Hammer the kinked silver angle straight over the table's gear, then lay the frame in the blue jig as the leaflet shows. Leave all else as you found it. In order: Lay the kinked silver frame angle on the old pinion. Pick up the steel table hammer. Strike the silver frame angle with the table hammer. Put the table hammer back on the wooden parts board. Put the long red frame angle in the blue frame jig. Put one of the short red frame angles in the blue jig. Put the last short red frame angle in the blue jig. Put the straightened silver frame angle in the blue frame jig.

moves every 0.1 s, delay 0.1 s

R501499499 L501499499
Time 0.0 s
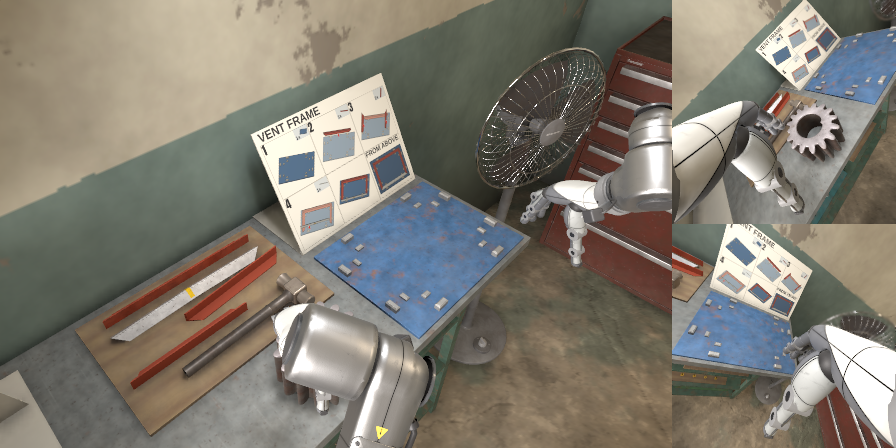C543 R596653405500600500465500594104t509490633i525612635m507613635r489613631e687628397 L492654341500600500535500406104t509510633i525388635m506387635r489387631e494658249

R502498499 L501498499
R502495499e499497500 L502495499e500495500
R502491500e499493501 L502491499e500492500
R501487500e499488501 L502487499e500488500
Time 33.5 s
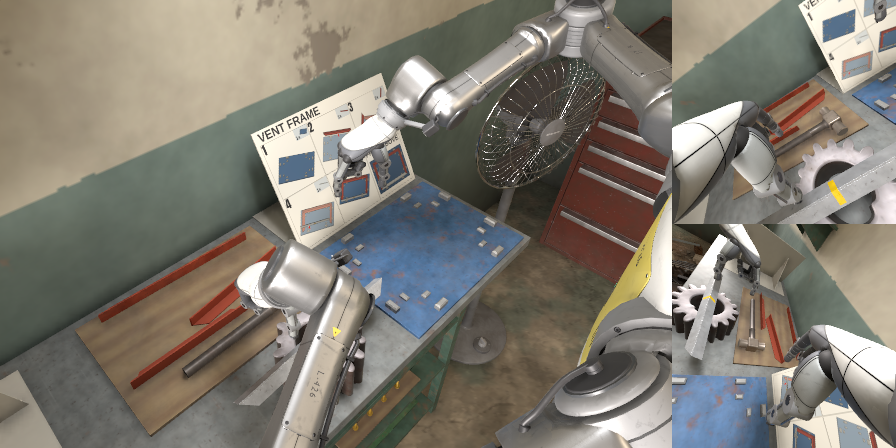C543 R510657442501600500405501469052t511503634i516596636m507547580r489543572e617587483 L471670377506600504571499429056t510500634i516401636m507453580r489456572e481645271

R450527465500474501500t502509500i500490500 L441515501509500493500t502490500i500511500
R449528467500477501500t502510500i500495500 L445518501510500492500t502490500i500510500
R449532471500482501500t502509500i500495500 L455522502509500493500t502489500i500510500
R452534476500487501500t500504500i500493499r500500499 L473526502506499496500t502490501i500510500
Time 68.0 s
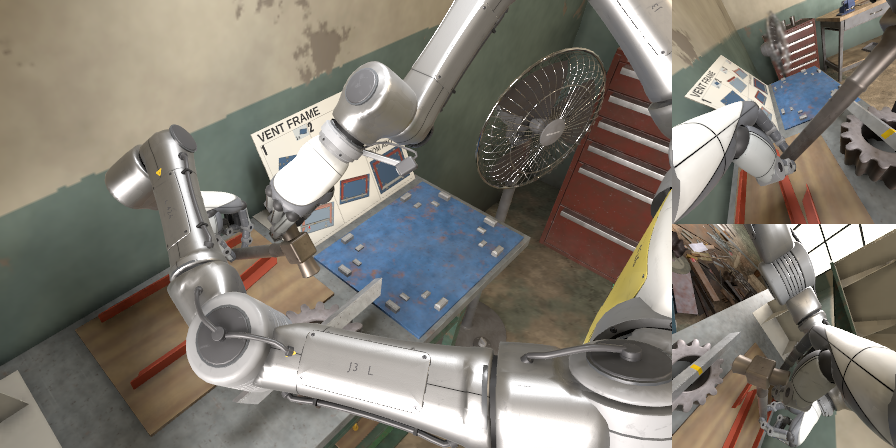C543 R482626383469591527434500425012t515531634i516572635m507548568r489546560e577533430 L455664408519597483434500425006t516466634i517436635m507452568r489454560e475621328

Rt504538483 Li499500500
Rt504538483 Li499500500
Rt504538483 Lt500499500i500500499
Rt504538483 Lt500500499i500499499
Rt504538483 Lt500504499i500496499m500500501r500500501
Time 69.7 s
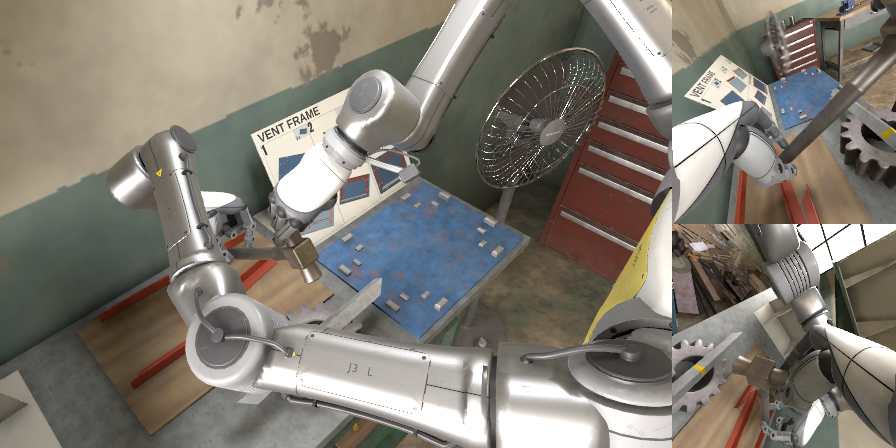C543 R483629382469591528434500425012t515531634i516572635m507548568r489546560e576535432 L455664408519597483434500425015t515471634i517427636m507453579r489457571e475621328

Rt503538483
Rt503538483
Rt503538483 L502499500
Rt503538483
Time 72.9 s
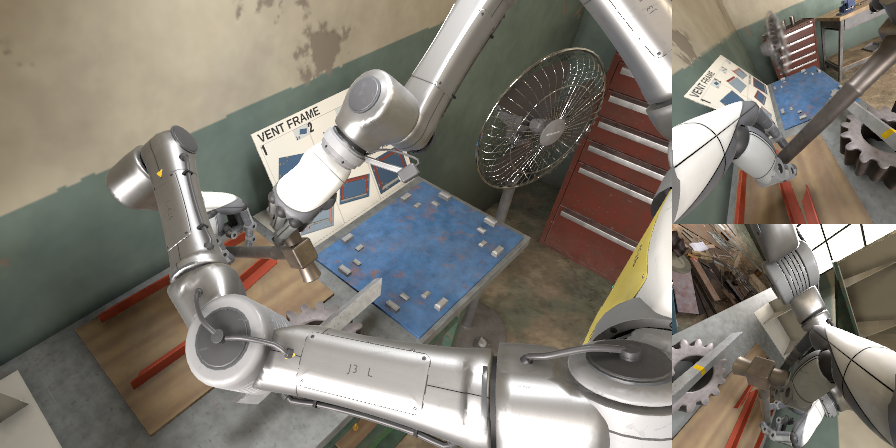C543 R483629383469591528434500425012t515531634i516572635m507548568r489546560e576535432 L455664408519597483434500425015t515471634i517427636m507453579r489457571e475622328

Rt502538483
Rt502538483 Lt501496500i500504500
Rt502538483 Lt501495500i500505500
Rt502538483 Lt501495500i500506500
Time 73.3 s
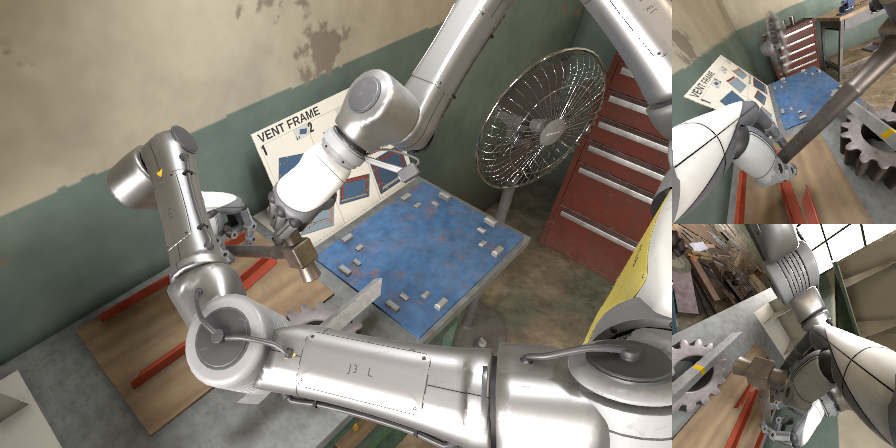C543 R483629383469591528434500425012t515531634i516572635m507548568r489546560e576535432 L455664408519597483434500425012t515469634i517429636m507453580r489457571e475622328

Rt502538483 Lt501495500i500506500
Rt501538483 Lt500499500i500502500
Rt501538483 Lt501485495i502516494m500500499r500500499
Rt501538483 Lt503470487i505530486m500500497r500500497
Rt501538483 Lt505459480i508538479m500500496
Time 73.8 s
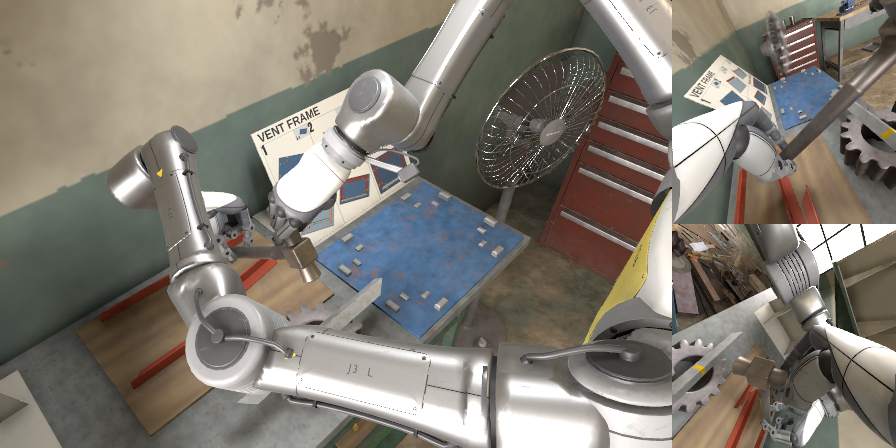C543 R483629383469591528434500425012t515531634i516572635m507548568r489546560e576535432 L455664408519597483434500425006t516466634i517434635m507453579r489457570e475622328

Rt501538483 Lt505460480r500500497
Rt501538483 Lt505461481i507538479m500500497r500500497
Rt501538483 Lt505461480m500500497r500500497
Rt501538483 Lt505461480i508538479m500500497r500499497
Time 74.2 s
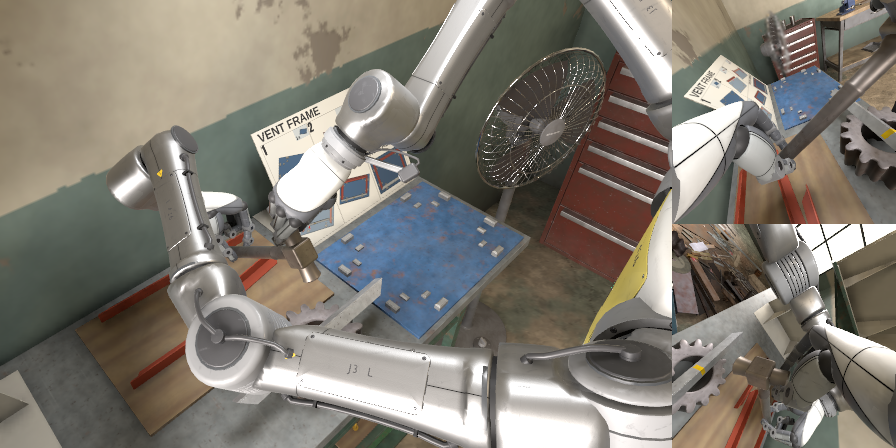C543 R483629383469591528434500425012t515531634i516572635m507548568r489546560e576535432 L455664408519597483434500425005t516465634i517434635m507453575r489457567e475622328

Rt501538483 Lt505461480m500500497r500499497
Rt501538482i507461481 Lt505461480m500500497r500499497
Rt501538482 Lt505461481m500500497r500499497
Rt501538483 Lt505461481m500499497
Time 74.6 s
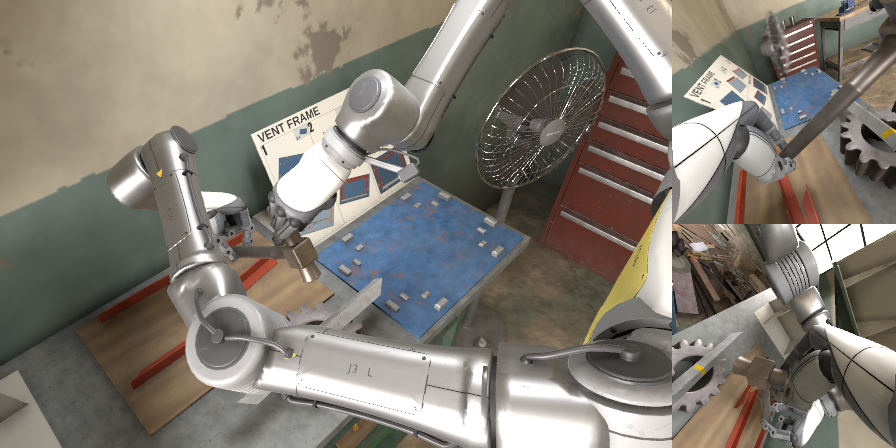C543 R483629383469591528434500425012t515531634i517572635m507548568r489546560e576535432 L455664408519597483434500425005t516464634i517434635m507453571r489456563e475622328

Rt501538483 Lt505461480r500499499
R497491504t501538483 Lt505461480m500499498r500498499
R487480513t501538483 L503499499t505461480
R472471526t501538483 L503500498t505461480
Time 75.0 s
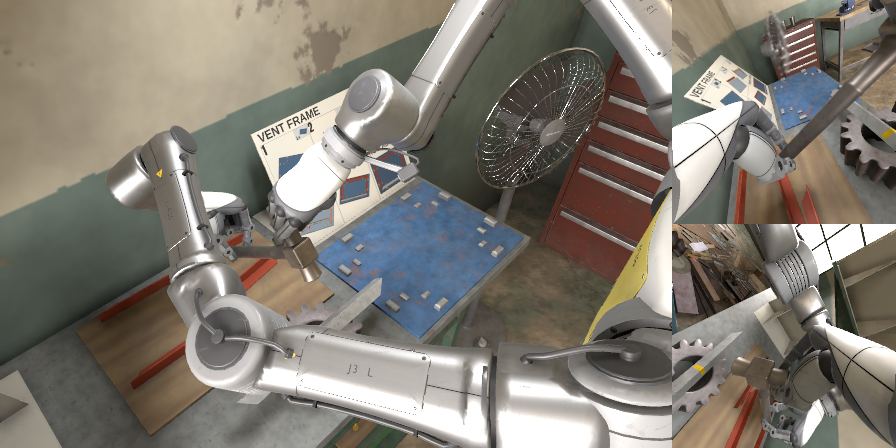C543 R482628383469591528434500425012t515532634i518572635m507548568r489546560e576534432 L455664408519597483434500425005t516465634i517434635m507452568r489454560e475622328

R456465540t501538483 Lt505461480
R451468545t501538483e480493445 L503498498t505461480
R457477540t501538483e475510466 Lt505461480
R474488527t501538483 L502498500t505461480
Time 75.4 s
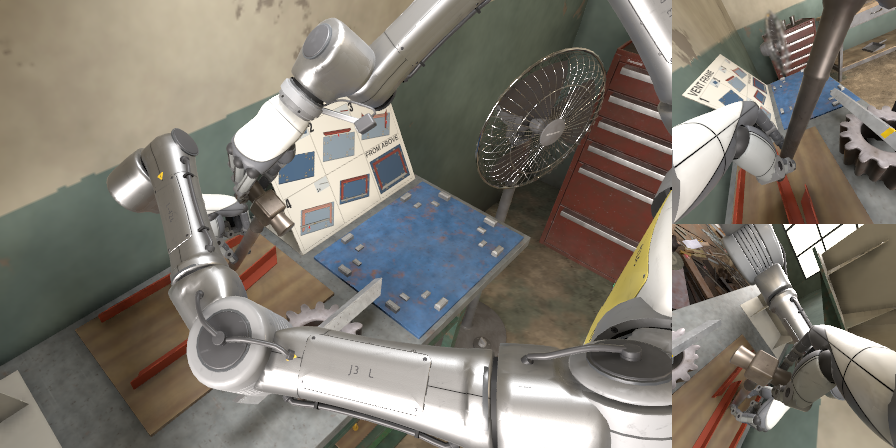C543 R464615399469591527434500425012t515531634i518572635m507548568r489546560e571528410 L455665407519597483434500425005t516465634i517434635m507452567r489453560e475622327

R490493514t501538483 Lt505461480
Rt501538483 Lt504461480
Rt501538483 Lt504461480
Rt502538483 Lt504461480
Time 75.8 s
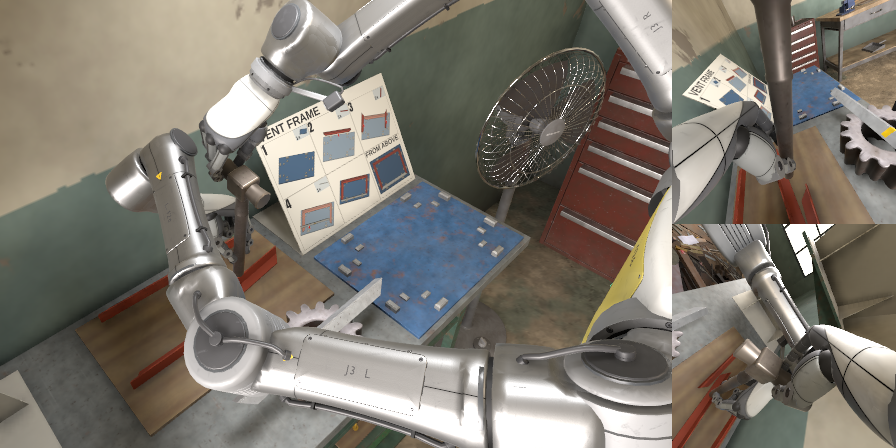C543 R458614404469591527434500425012t515531634i518572635m507548568r489546560e569529410 L455665408520597483434500425005t516464634i517434635m507452567r489453560e475622328

R501499500t500520493i502479493 Lt504461480
R501499501t500499500i500499500 Lt504461481
Ri500501500 Lt504461480
Lt504461480
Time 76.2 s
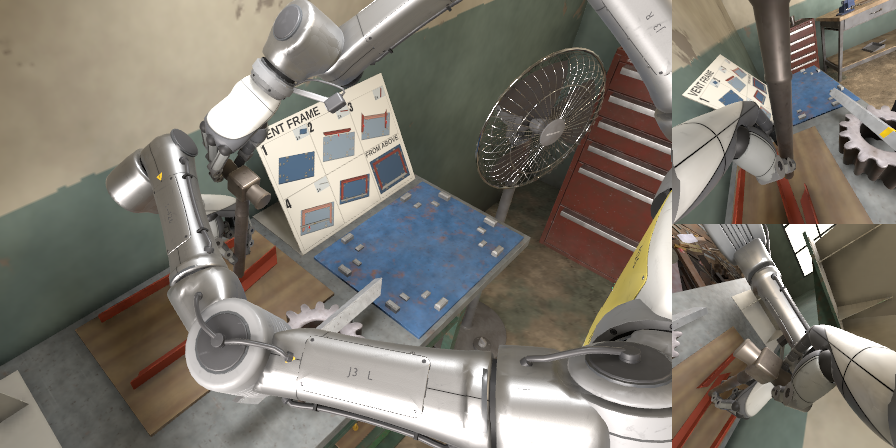C543 R458614404469591528434500425015t515529634i518572635m507548568r489546560e570529410 L455666408520597483434500425005t516465634i517434635m507452567r489453560e475623328

Rt500501500i500501500 Lt504461480
Rt500498500i500502500m500500502r500499502 Lt504461480
Rt499493500i499507500m500499506r500499505 Lt504461481
Rt499490500i499510500m500500506r500499506 Lt504461481
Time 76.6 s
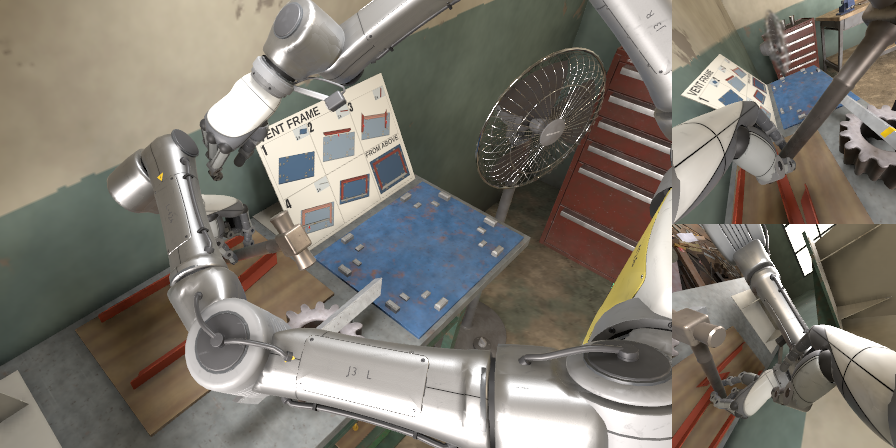C543 R459614404468591528434500425016t515529634i518574635m507548569r489546560e570529410 L455665408519597483434500425005t516464634i517434635m507452567r489453560e475622327

R511506492t499491500i499510500m500500507r500499506 Lt504461481
R530514475i499505500m500500506r500499505 Lt504461481
R547517461i499501500r500499504 Lt504461481
R554517455i500499500m500500502r500499503 Lt504461481
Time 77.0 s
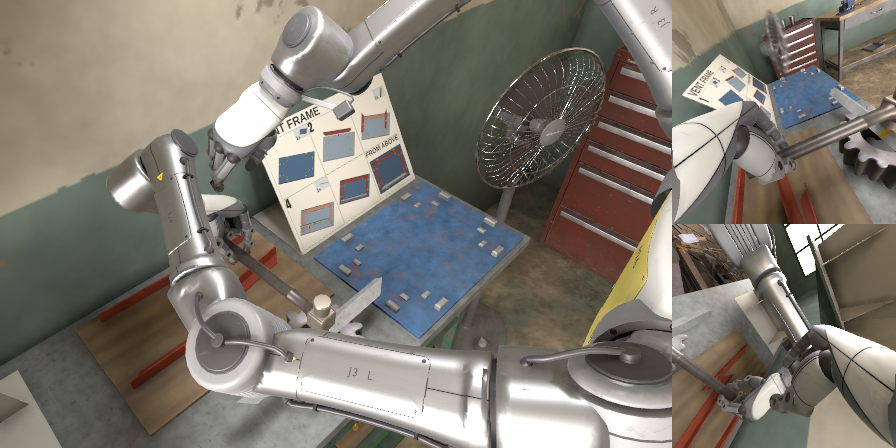C543 R466618397469591528434500425031t513519634i517585635m507547578r489544569e575527418 L455666408519597483434500425005t516464634i517434635m507452567r489453560e475622327

R553517456m500500501 Lt504461481
R550519457i500499500 Lt504461481
R543526462 Lt504461481
R534536470e483530519 Lt504461481
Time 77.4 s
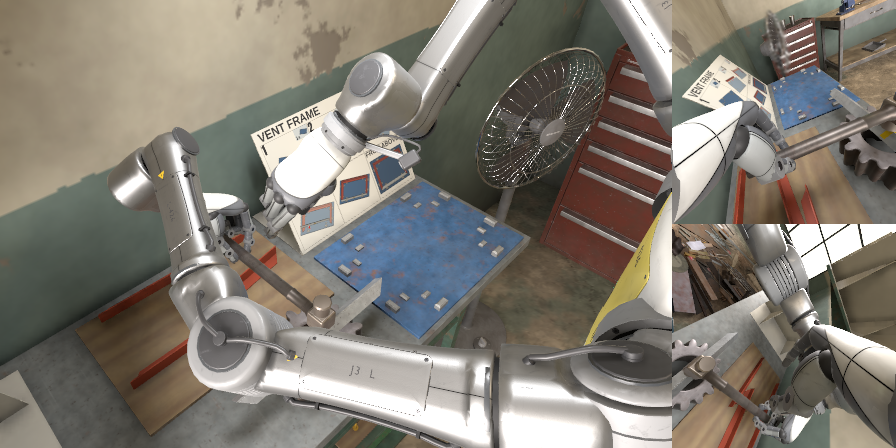C543 R487625379468590528434500425031t513518634i516584635m507547580r489543571e577533432 L455665408519597483434500425005t516464634i517434635m507452567r489453560e475622328

R522549481e473542518 Lt504461481
R511559492 Lt504461481
R505551498 Lt504461481
R502526500 Lt504461481
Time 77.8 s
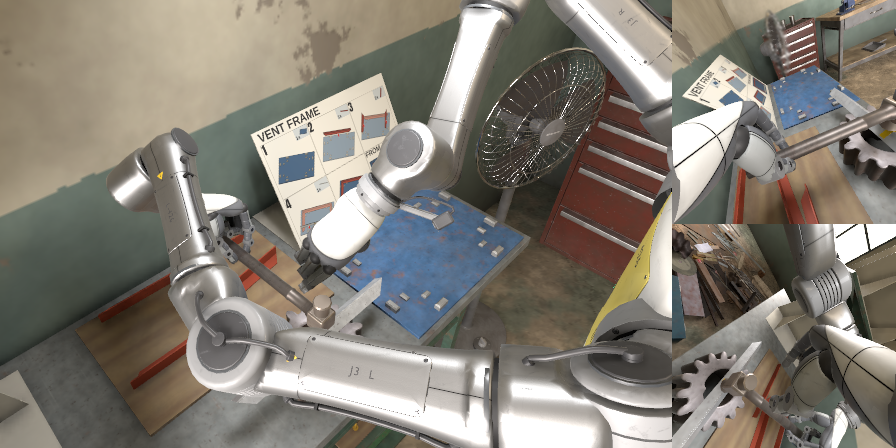C543 R495644372468591528434500425031t513518634i516584635m507547580r489543571e568547437 L455665407519597483434500425005t516464634i517434635m507452567r489453560e475622328

Lt504461481
R503498499 Lt504461481
Lt504461481
Lt504461481
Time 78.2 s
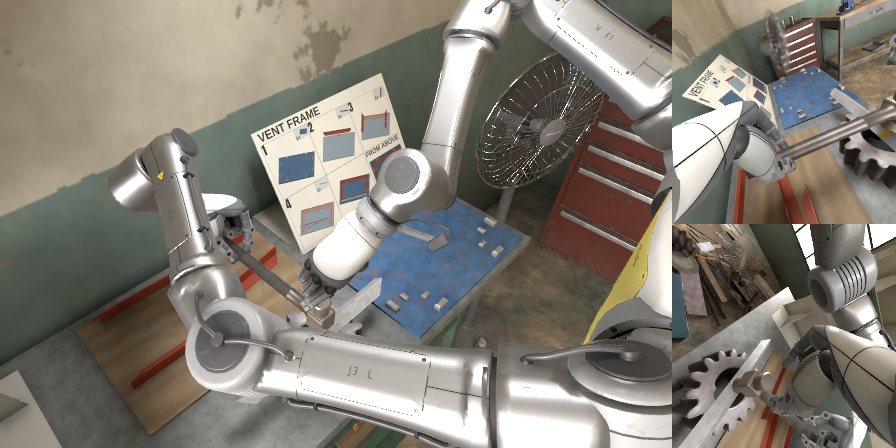C543 R495650372468591528434500425031t513518634i516584635m507547580r489543571e565554440 L455665407519597483434500425005t516464634i517434635m507452567r489453560e475622327

Lt504461481
Lt504461481
Lt503461481
Lt503461481i508539479
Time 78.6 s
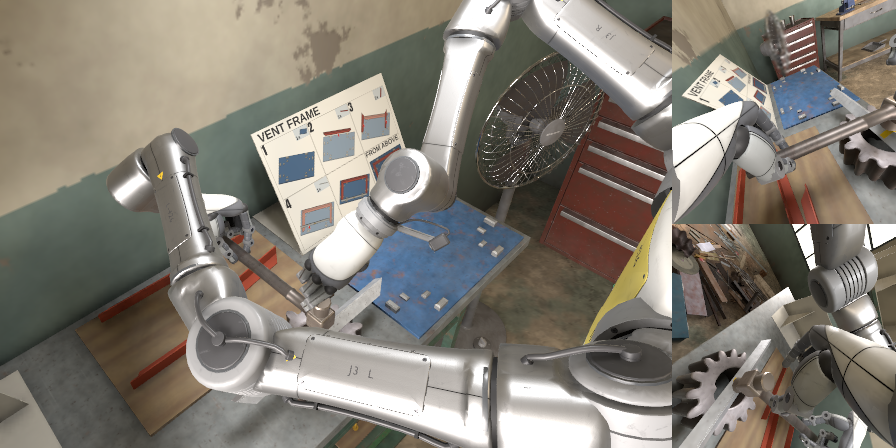C543 R495650372469591528434500425031t513518634i516584635m507547580r489543571e565554440 L455665408519597483434500425005t516464634i517434635m507452567r489453560e475622328

Lt503461481
Lt503461481
Lt503461481
Lt503461481
Lt503461481
Lt503461481
Lt503461481
Lt503461481
R501501501t500501500i500498500 Lt503461481
R500509502t501504500i500495500 Lt503461481
R500517503 Lt503461481
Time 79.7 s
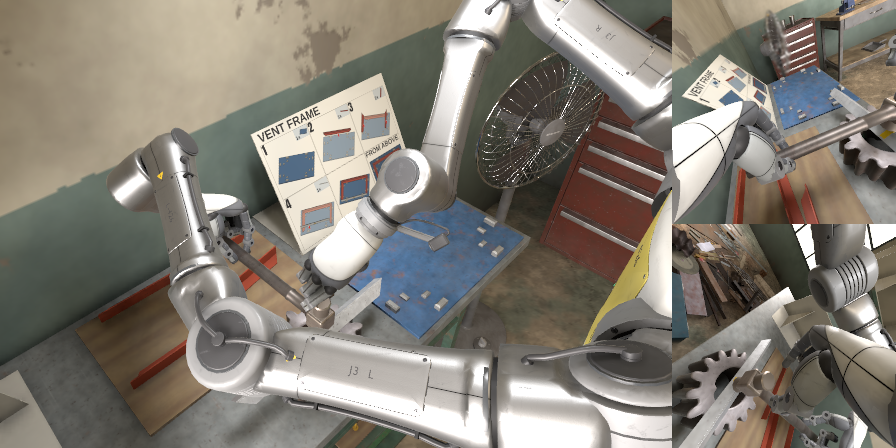C543 R495651372469591528434500425030t513519634i516582635m507547580r489543571e565555440 L455665408519597483434500425005t516464634i517434635m507452567r489453560e475622328

R501522502t501504500i500496500 Lt503461481
R501521501t501503500i500496500 Lt503461481
R502513500t501503500i500496500 Lt503461481
Rt501503500i500496500 Lt503461481
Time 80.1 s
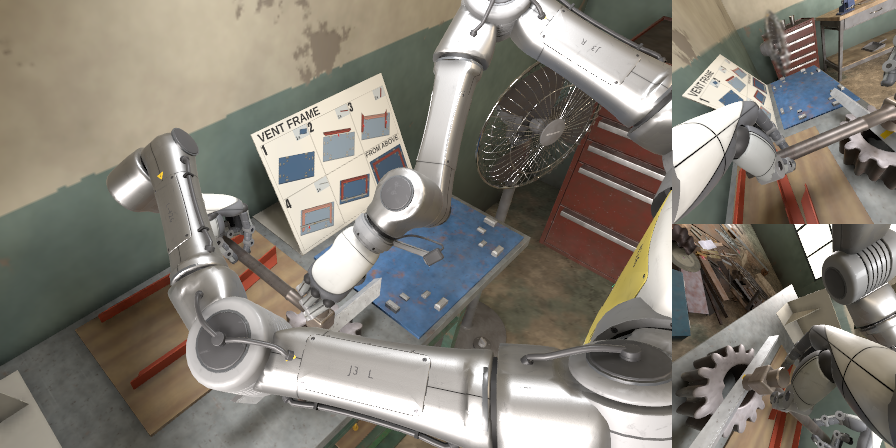C543 R494660373469591528434500425023t514523634i516577635m507547580r489543571e562563442 L455665408519597483434500425005t516464634i517434635m507452567r489453560e475622327

Rt501503500i500496500 Lt503461481
Rt501503500i500496500 Lt503461481
Rt501503500i500501500 Lt503461481
R501499500t501503501i500501500 Lt503461481
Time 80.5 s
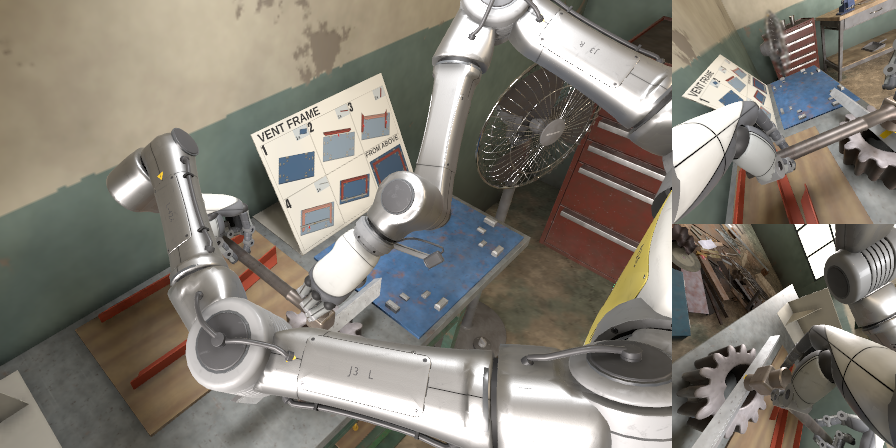C543 R494660373469591528434500425017t515527634i516574636m507547580r489543571e562565443 L455665407519597483434500425005t516464634i517434635m507452567r489453560e475622327

Rt501503501 Lt503461481
Rt501504500 Lt503461481
Rt501509498i501490498 Lt503461481
Rt502524492i503475492m500500497r500501497 Lt503461481
Rt504537484i506463484r500500497 Lt503461481
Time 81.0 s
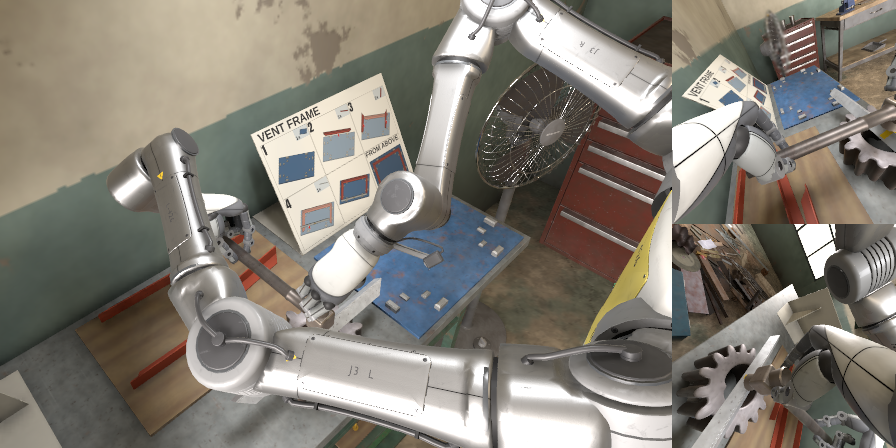C543 R494660373469591528434500425013t515531634i516573635m507547579r489543570e562565442 L455665408519597483434500425005t516464634i517434635m507452567r489453560e475622327

R502497500t505539481i507462482m500500497r500500497 Lt503461481
R501492500t504540482i507461482m500500497r500500497 Lt503461481
R500484501t504539482m500500497r500500497 Lt503461481
R498471502t504539482m500500497r500500497e509473493 L503498499t503461481
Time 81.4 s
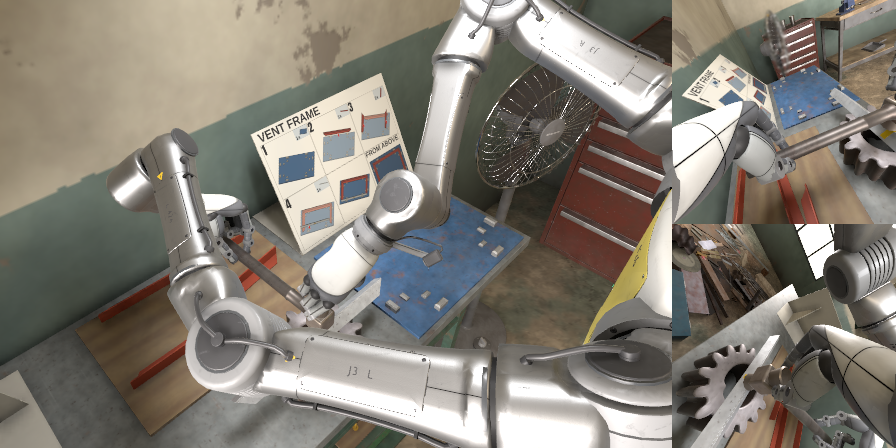C543 R494658373469591528434500425012t516532634i517573635m507548575r489544566e563563442 L455665408519597483434500425005t516464634i517434635m507452567r489453560e475622327

R495460505t504539482m500500497r500501497e514461490 L503498498t503461481
R489447510t504539482m500500497r500501497 L503499497t503461481
R483441515t504539482i506460481m500500497r500501497 Lt503461481
R479446519t504539482m500500497r500501498 L503500498t503461481
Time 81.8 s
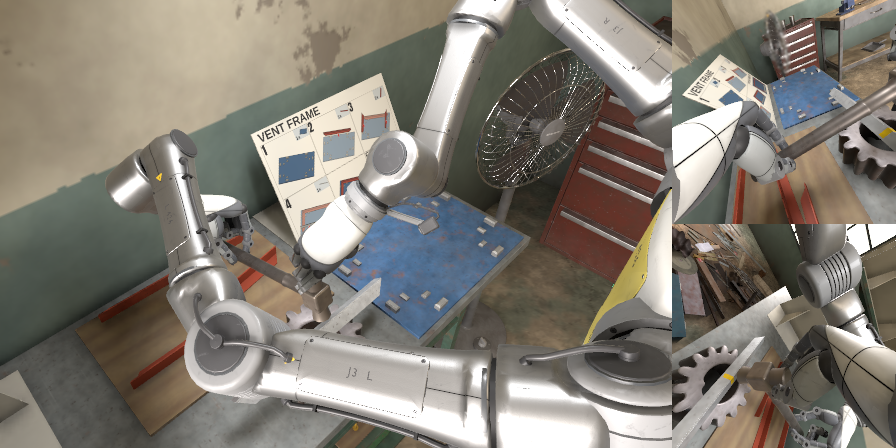C543 R490643376469591527434500425012t516532634i517573635m507548571r489545563e568550439 L455665407519597483434500425005t516464634i517434635m507452567r489453560e475622327

R479456519t504539482m500501497r500501498 Lt503461481
R484469515t505539482r500502499 Lt503461481
R491481510t505539482 Lt503461481
R498490504t505539482 Lt503461481
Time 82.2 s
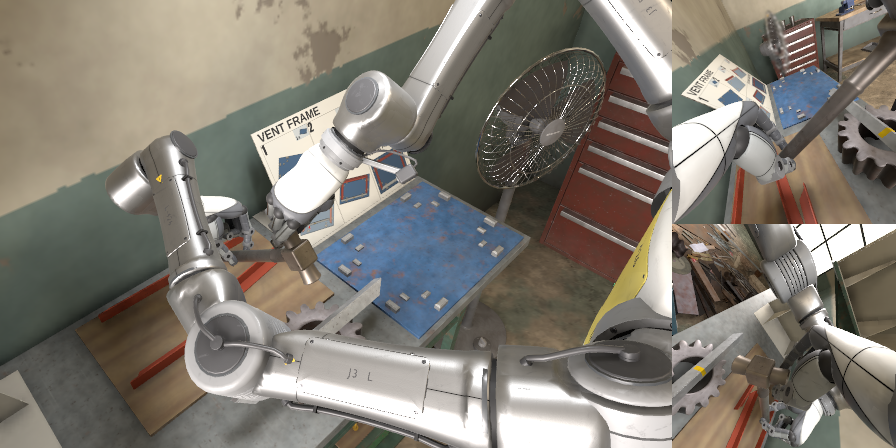C543 R482628383469591527434500425012t516532634i518573635m507549568r489547560e575534431 L455666407520597483434500425005t516464634i517434635m507452567r489453560e475623327

R501494502t505539482 Lt503461481
Rt505539482 Lt503461481
R503496500501500501500t505539482 Lt503461481
Rt505539482 Lt503461481
Rt505539482 Lt503461481
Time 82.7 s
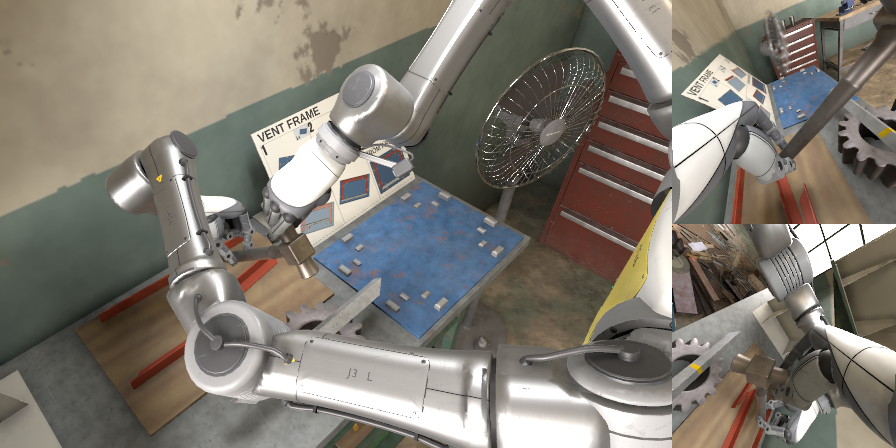C543 R481627384469591527434500425012t516532634i518573635m507549568r489547560e576533430 L455666407520597483434500425005t516464634i517434635m507452567r489453560e475623327

Rt505539482 Lt501472488i505529487
Rt505539482 Lt500491498i501509498
Rt505539482 Lt500501500i499500500
Rt505539482 Li500499500
Rt505539482
Rt505539482 Lt500500499i500500499
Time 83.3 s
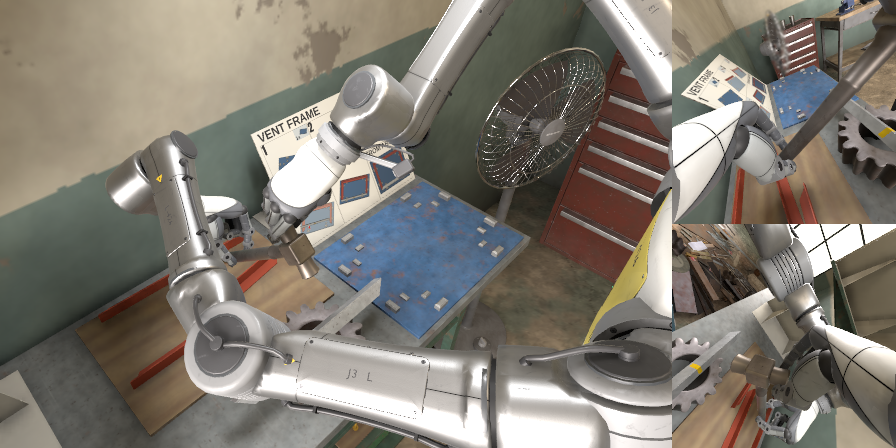C543 R481627384469591528434500425012t516532634i518573635m507549568r489547560e576534431 L455666407519597483434500425009t516467634i517432636m507452567r489453560e475623327

Rt505539482 Lt500502499i500498499
Rt505539482 Lt499506500i499494500m500500502r500502504
Rt505539482 Li499493500m500501507r500501505
Rt505539482 Lt500503500i500497500m500501509r500501506
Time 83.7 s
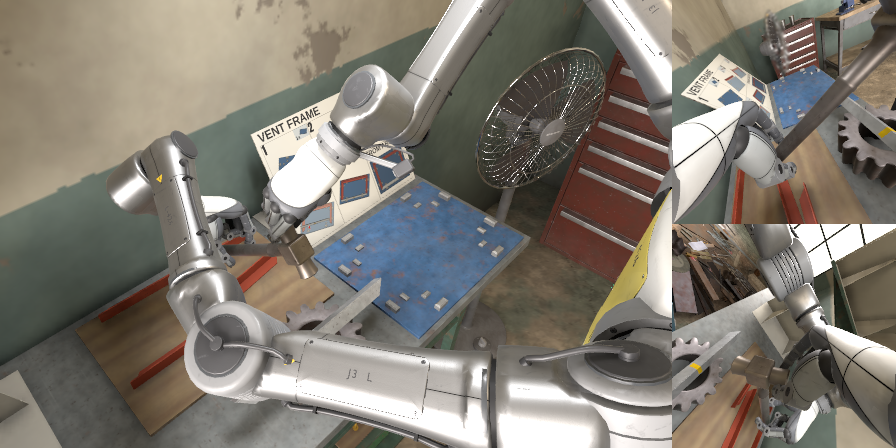C543 R481627384469591528434500425012t516532634i518573635m507549568r489547560e576534431 L455666407519597483434500425015t515471634i516428635m507452569r489454562e475623326

R503496499t505539482 Li500501500m500501508r500501506
R504497498t505539482 Lt500499500m500500506
R506499496t506539482 Lm500500502r500502504
R508501495t506539482 Lm499500502
